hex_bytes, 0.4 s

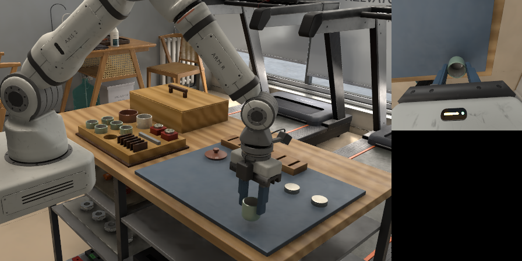R 139 487 824, 0 100 0, 66 0 -75, 43. Base. Camera 554, 1 35 94, 100 -2 0

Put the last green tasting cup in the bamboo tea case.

83F49C602800800800A72800800800
